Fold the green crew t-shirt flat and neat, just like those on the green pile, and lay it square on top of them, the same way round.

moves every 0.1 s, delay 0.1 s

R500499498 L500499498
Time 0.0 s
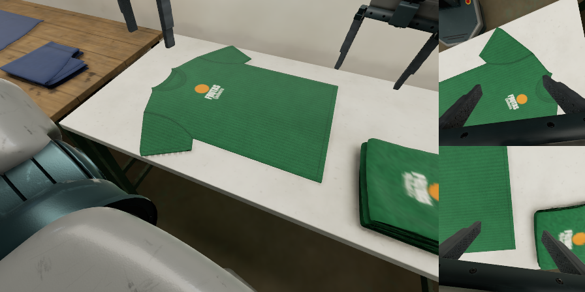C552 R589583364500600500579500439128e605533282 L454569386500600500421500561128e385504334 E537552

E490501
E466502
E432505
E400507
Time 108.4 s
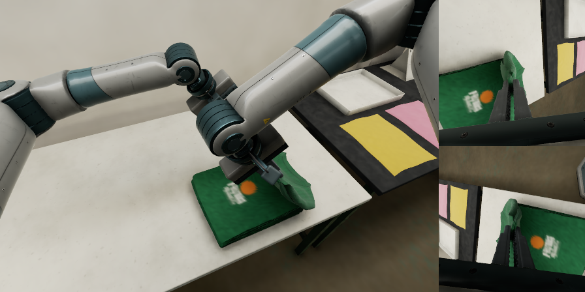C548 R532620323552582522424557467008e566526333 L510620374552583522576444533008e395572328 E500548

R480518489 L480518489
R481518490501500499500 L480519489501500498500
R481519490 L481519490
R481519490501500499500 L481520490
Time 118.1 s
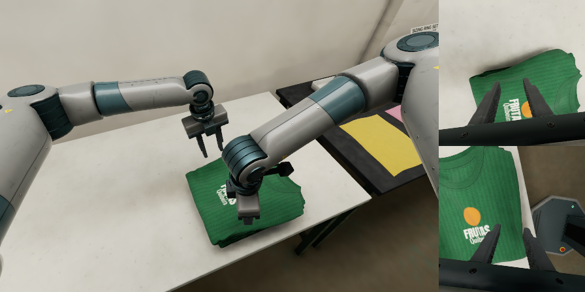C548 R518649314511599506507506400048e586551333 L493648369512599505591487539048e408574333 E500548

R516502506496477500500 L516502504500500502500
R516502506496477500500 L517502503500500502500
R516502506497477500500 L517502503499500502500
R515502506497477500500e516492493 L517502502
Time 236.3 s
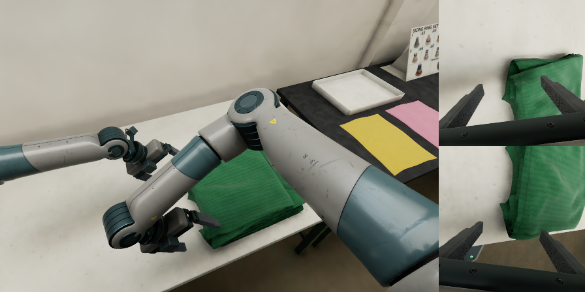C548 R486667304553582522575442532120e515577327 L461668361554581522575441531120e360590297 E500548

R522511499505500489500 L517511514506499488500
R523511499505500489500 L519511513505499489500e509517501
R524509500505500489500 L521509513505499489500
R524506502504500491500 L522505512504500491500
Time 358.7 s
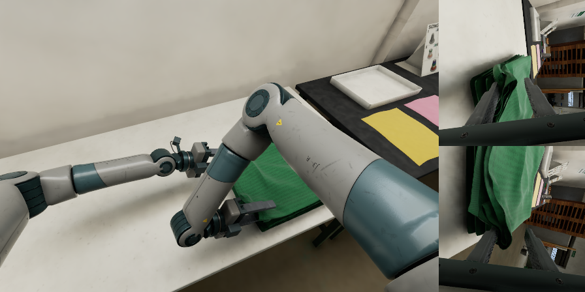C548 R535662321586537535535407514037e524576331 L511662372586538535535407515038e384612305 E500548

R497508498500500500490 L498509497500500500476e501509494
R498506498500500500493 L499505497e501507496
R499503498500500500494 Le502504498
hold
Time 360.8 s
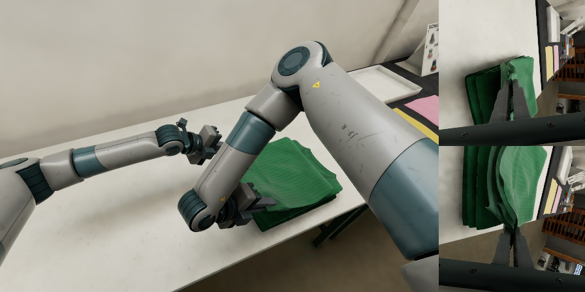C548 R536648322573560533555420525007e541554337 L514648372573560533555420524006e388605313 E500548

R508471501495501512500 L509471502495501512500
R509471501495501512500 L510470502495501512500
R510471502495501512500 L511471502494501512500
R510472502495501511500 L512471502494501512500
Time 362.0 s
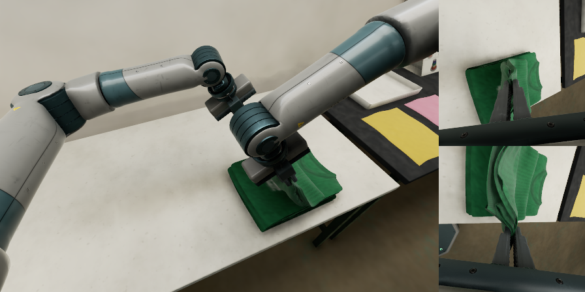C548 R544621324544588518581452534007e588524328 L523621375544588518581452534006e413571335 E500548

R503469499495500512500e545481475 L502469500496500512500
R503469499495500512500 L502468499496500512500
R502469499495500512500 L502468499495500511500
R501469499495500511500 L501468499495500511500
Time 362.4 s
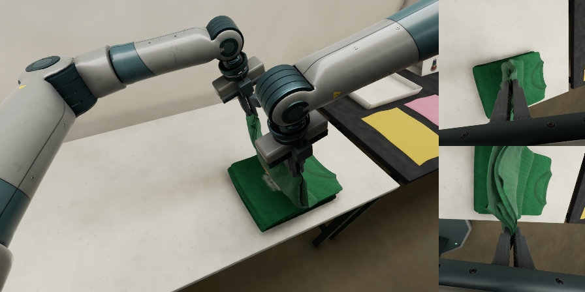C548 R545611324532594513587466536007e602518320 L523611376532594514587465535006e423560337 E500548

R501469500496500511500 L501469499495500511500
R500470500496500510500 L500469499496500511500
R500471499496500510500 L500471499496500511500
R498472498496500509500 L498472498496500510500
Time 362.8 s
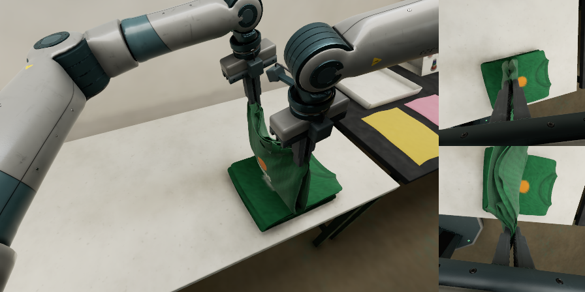C548 R545602324520598509590478537007e613516312 L524601376521597509590478537006e432550338 E500548

R495474497496500509500 L495474497496500509500
R490476496496500508500e513495488 L490476496497500509500e516477499
R486479495497500507500 L485479494498500508500e510480498
R483482493497500506500 L482482493498500507500e504483498
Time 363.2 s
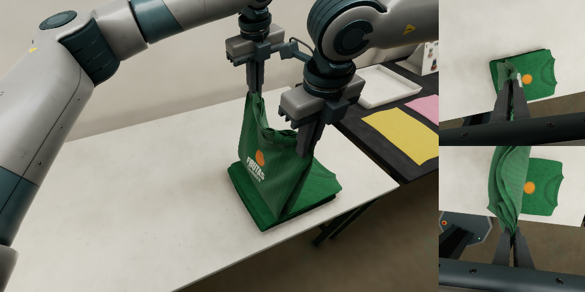C548 R543594324511599504592488538007e618514307 L522594375511599505592488538006e437542337 E500548

R483485492498500505500 L482485493498500506500
R484488493498500505500 L484488494
R487491495 L487491495498500504500
R490493496499500503500 L491493496
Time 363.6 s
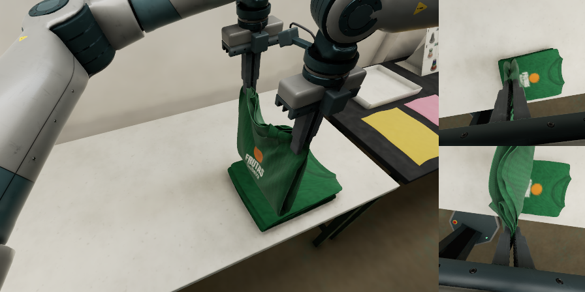C548 R538590322505600502592494538007e618513307 L517590374506600503592494538006e437539337 E500548

L494495497
hold
hold
hold
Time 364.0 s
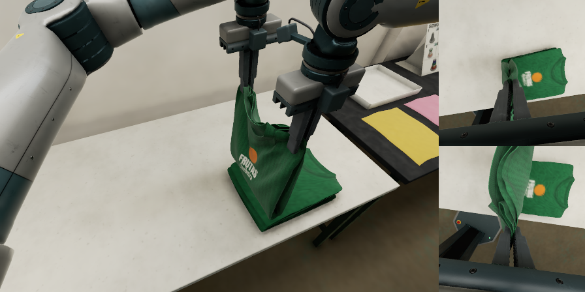C548 R537589321504600502592496538007e617512307 L516589373504600502592495538006e437538337 E500548

hold
hold
hold
R498499499 L497499499
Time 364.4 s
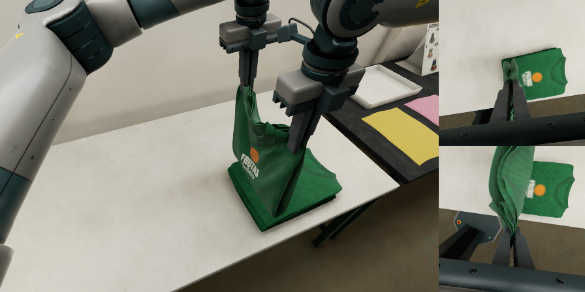C548 R537589321504600502592496538007e617512307 L516589373504600502592495538006e437538337 E500548

R497499498 L496500499
L496500499
R497498498
hold
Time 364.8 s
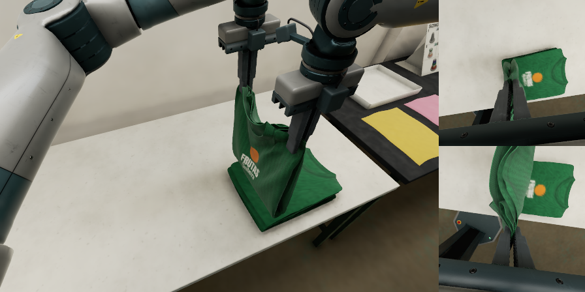C548 R537589321504600502592496538007e617512308 L515589373504600502592495538006e436538337 E500548

hold
hold
hold
hold
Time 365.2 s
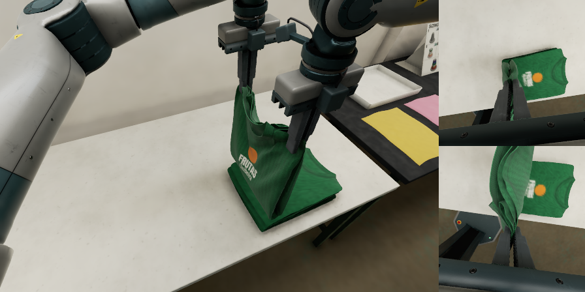C548 R536589321504600502592496538007e617512308 L515589373504600502592495538006e436538337 E500548

hold
hold
hold
hold
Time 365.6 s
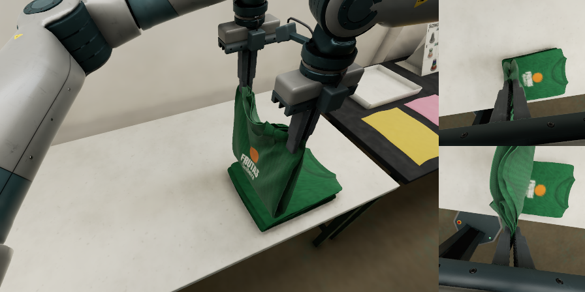C548 R536589321504600502592496538007e617512308 L515589373504600502592495538006e436538337 E500548

hold
hold
hold
hold
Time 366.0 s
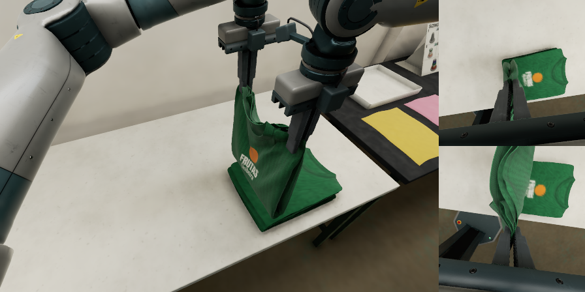C548 R536589321504600502592496538007e617512308 L515589373504600502592495538006e436538337 E500548

hold
hold
R498499499 L498499499
L497499498
R497499498 L496499498 B501499500
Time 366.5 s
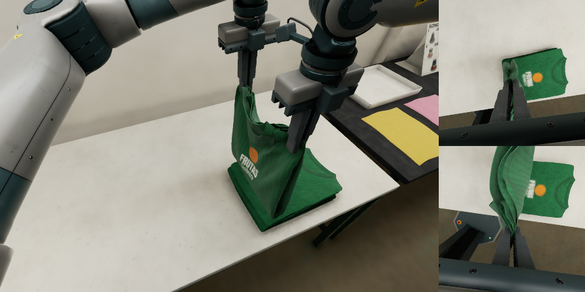C548 R536589321504600502592496538007e617512308 L515589373504600502592495538006e436538337 E500548

R496499498 L496498498 B501498500
R496499497 L496498498 B501497500
R495499497 L496499497 B501496500
R494499496 L494499496 B501496500
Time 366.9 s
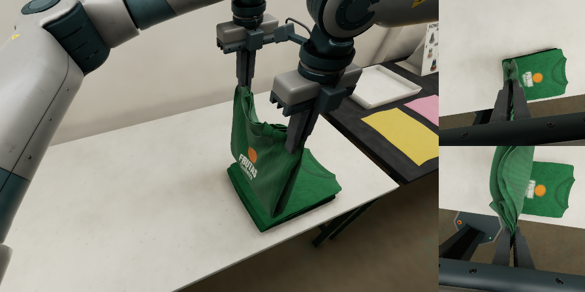C548 R536589321504600502592496538007e616512308 L514589373504600502592495538006e435539337 E500548

R493499497 L494499496 B501495500
R492499496 L492499496 B502495500
R491499496 L491498496 B502494500
R491499496 L491499496 B502494500
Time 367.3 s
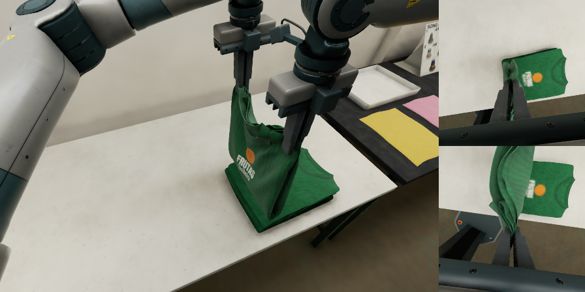C548 R533589320504600502592495538007e614512309 L512589372504600502592495538006e433539337 E500548

R490499496 L490499496 B503493500
R490498495 L490499495 B503493500
R489499495 L489499495 B503492500
R488499495 L488499494 B503491500
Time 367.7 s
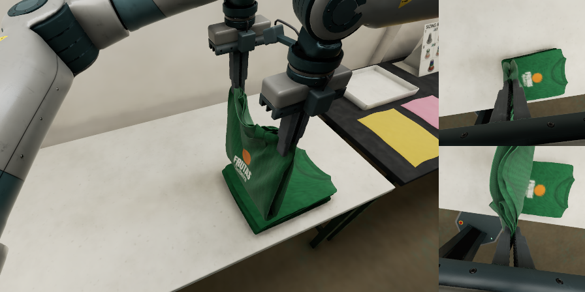C548 R531589319504600502592495538007e611511311 L509589371504600502592495538006e429539337 E500548

R487499494e486496506 L487498494 B503490500
R487499494e486494505 L487499494 B503490500
R486499494e486495506 L486499494 B504490500
R485499494 L485499494 B504490500
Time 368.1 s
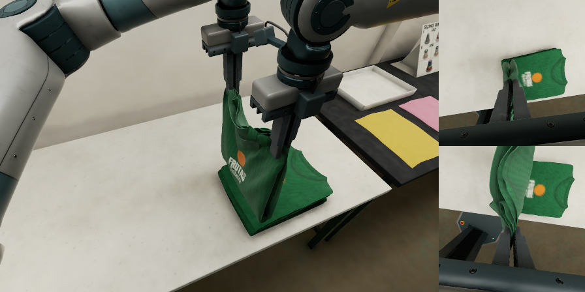C548 R527589318504600502592495538007e607509313 L505589370504600502592495538006e425540337 E500548

R484499494 L484499494 B504489500
R484499493 L484499493 B504488500
R484499493 L483499493 B504488500
R484499492 L484499492 B504487500
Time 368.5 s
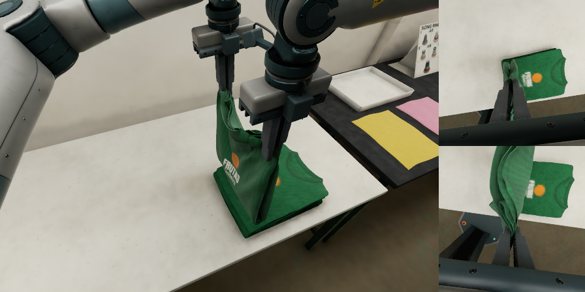C548 R522589316504600502592495538007e602507315 L500589368505600502592495538006e420540336 E500548

R483499492 L482499492 B505487500
R482499492 L482499492e482499496 B505486500
R481499493 L481499493 B505486500
R481499492 L481499493 B505486500
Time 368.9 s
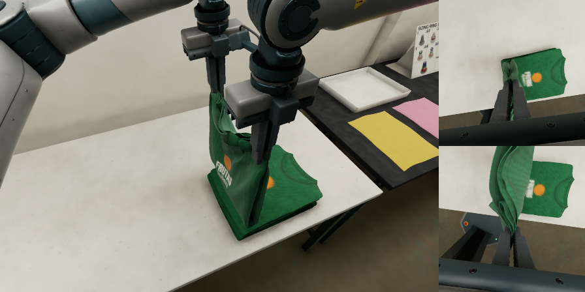C548 R516589314504600502592495538007e596506317 L494589366505600502592495538006e414540335 E500548

R481499492e479495505 L481498492 B505486500
R480499492 L480498492 B505485500
R480499492 L480499491 B505485500
R480499492 L480499491 B506485500
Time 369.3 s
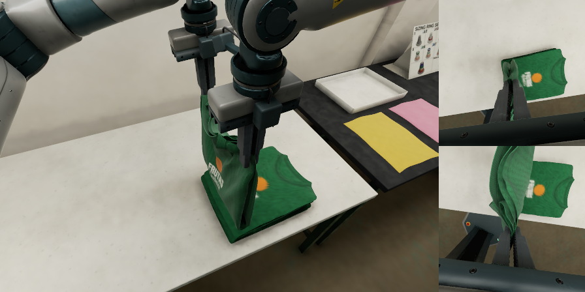C548 R510589312504600502592495538007e589504319 L488589364505600503592495538006e408540333 E500548

R480499492 L480499491 B506484500
R479499491 L479499492 B506484500
R479499491 L479499491 B505484500
R479499490 L479499491 B505484500
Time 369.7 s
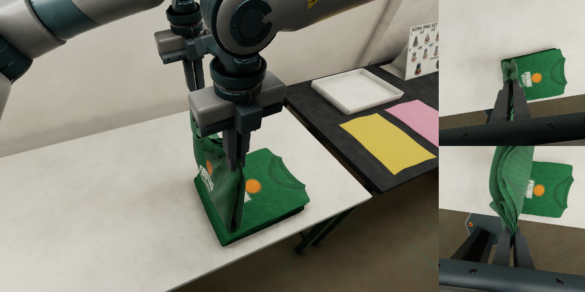C548 R503589310504600502592495538007e582503320 L482589362505600502592495538006e401541331 E500548

R478499490 L478499490 B506483500
R479499490e476496503 L478499491 B506483500
R479499492 L479499492 B506483500
R479499492 L479499492 B506484500
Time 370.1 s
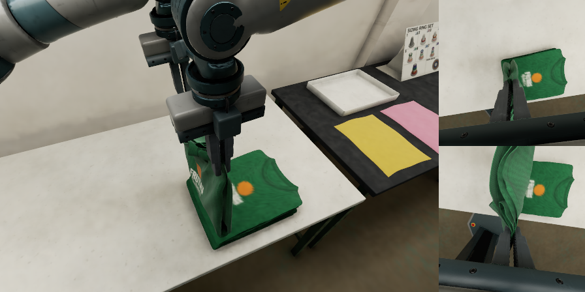C548 R496589307505600502592495538007e574501321 L475589359505600502592495538006e394542329 E500548

R478499491 L479498490 B506483500
R478499490 L478499490 B506483500
R478499490 L479499490 B506483500
R479499491 L479499491 B506483500
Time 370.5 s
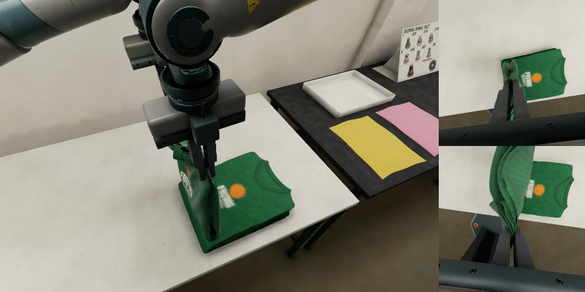C548 R489589305505600502592495538007e566500322 L467589357505600503592495538006e388543326 E500548

R479499491 L479499491 B506483500
R479499491e477498499 L479498491e481500489 B506483500
R479499491 L479498491e480500488 B506484500
R479499491 L479498491e481500488 B505484500
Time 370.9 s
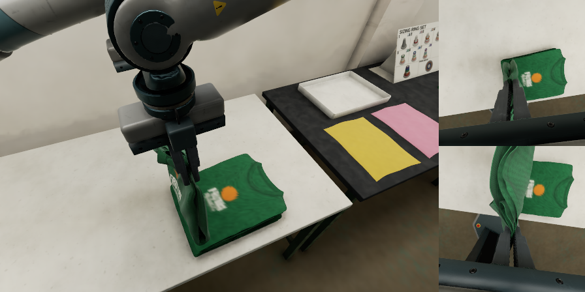C548 R482589302505600502592495538007e558499322 L460589354505600502592495538006e381543322 E500548

R479499491 L479499491 B505484500
R480499490 L480499491 B506483500
R481499491 L481499491 B506484500
R481499492 L481499492 B506484500
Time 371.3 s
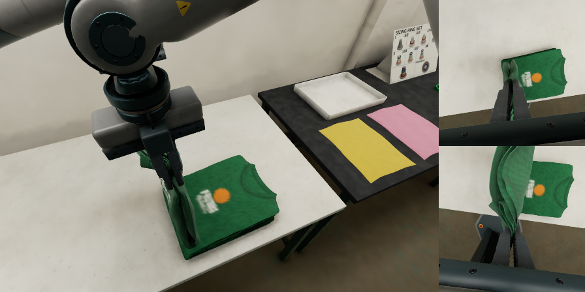C548 R475589300505600502592495538007e550499321 L453589352505600503592495538006e375543318 E500548

R481499492 L480499491 B505484500
R480499491 L480498491 B505484500
R481499491 L481498491 B505485500
R481499491 L482498491 B506485500
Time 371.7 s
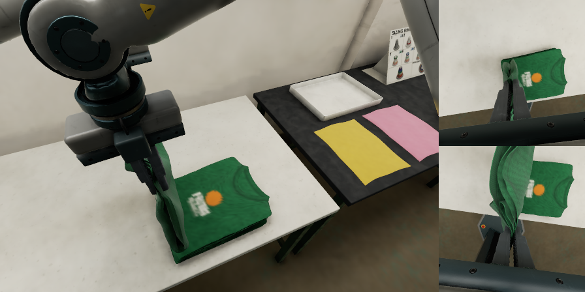C548 R468589298505600502592495538007e543499321 L447589350505600502592495538006e370544314 E500548

R482499492e481500497 L482499492 B505486500
R483499493e481499496 L483500493 B505486500
R483499492 L483499492 B505486500
R483499491 L483499492 B505486500
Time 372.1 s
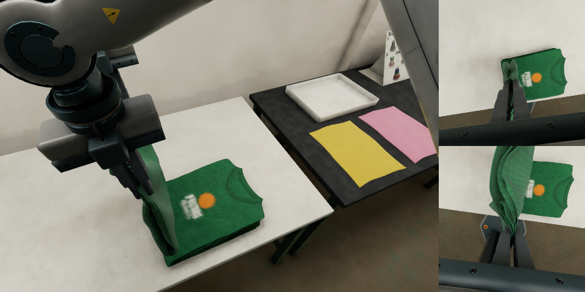C548 R462589296505600502592495538007e537499319 L441589348505600502592495538006e365545310 E500548

R484499492 L484499493 B504487500
R485499493 L485499493 B504488500
R485499493 L485498493 B505488500
R485499493 L485498493 B505488500
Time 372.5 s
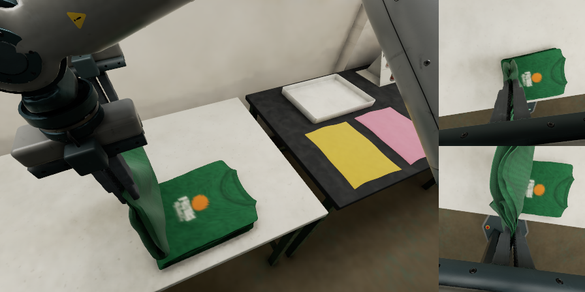C548 R457589294505600502592495538007e531499318 L435589346505600502592495538006e361546306 E500548

R486499494 L486499494 B504489500
R488499494 L487499494 B503489500
R488499493 L488499493 B503490500
R489499493 L488498493 B504490500
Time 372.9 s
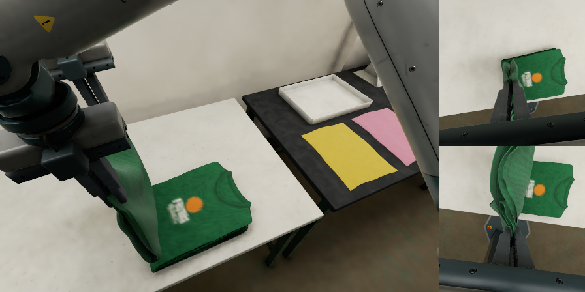C548 R452589292504600502592495538007e527500317 L430589344505600502592495538006e357546302 E500548

R489499494 L489498494 B504491500
R489499496 L489499495 B503491500
R490499496 L490499495 B502492500
R491499494 L491499494 B503492500
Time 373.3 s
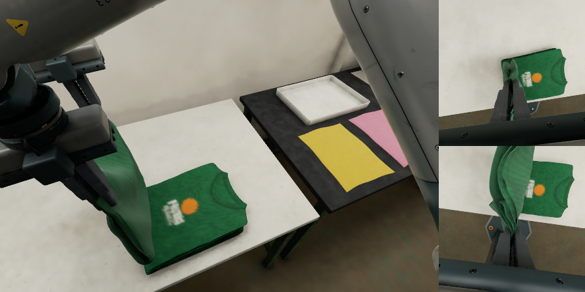C548 R448589291505600502592495538007e523500316 L427589343505600502592495538006e355547299 E500548

R492499494 L492498495 B503493500
R493499496 L493499496 B502494500
R493499497 L494499497 B502494500
R494499496 L494499496e495497493 B502495500
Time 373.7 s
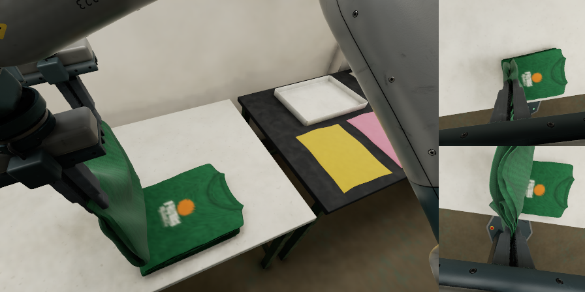C548 R446589290504600502592495538007e520501315 L424589342505600502592495538006e353547297 E500548

R495499496e493500496 L495498496e495498493 B501496500
R496499497 L495498497 B501496500
R496499496 L496498496 B501496500
R498499497 L498498497 B501497500
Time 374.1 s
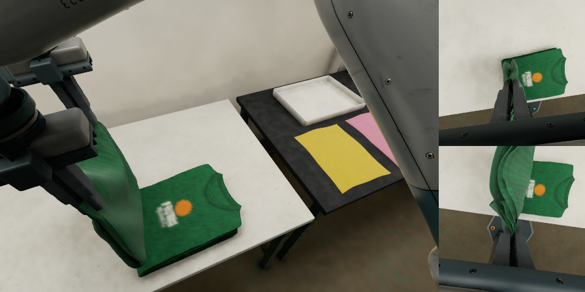C548 R444589289504600502592495538007e519500314 L422589341505600502592495538006e352546295 E500548

R499499498 L499499498
B501499500
R499499498
hold
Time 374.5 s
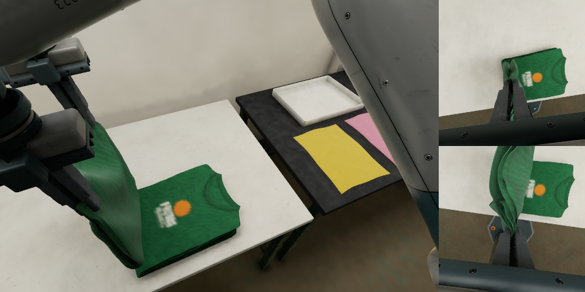C548 R443589289504600502592495538007e518500314 L421589341505600502592495538006e351546294 E500548

hold
L501498498
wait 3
R499499497500500501500 L498499497499500501500
R496499495499500502500 L495499496499499502500
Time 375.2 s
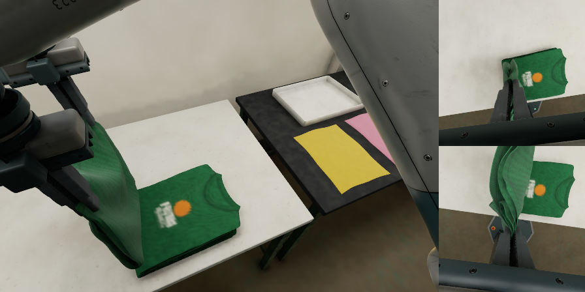C548 R443589289504600502592495538007e518500314 L421589341505600502592495538006e351546294 E500548

R492499493499499503500 L490499493498499504500
R489499491498499505500 L486499492498498505500
R486500489498498506500 L482500490498498506500e495495492
R484501488497498507500 L479501489497498507500e495488490
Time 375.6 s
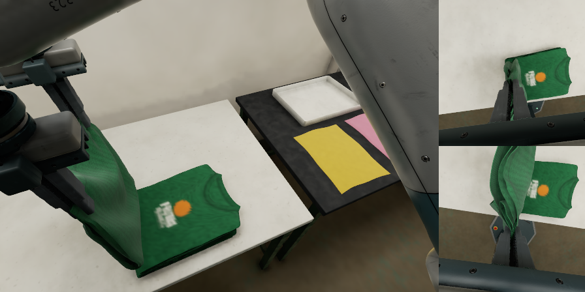C548 R440589287501600500592499539007e517501314 L418589339501600500592499539006e350546293 E500548

R483502487497498507500 L479502488497498508500e494486489
R483503487496498508500 L480502489497498508500e495486490
R485504489497499508500 L482503490497499508500e496488492
R487506490497499507500 L484505491497499507500e498490494
